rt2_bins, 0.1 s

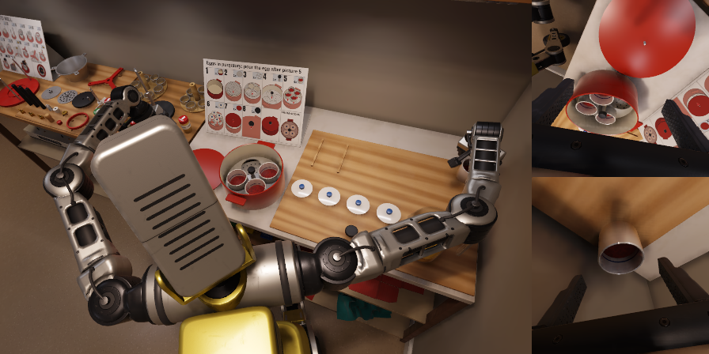R 371 -766 120, 20 -37 -91, 88 48 0, 90. L 566 175 230, -6 -31 -95, 98 -18 0, 110. Base. Camera -163 -129 964, 59 2 -81, -12 -99 -12

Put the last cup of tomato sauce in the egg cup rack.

0 131 123 118 128 128 128 46 128 128 128 128 128 128 0 128 128 128
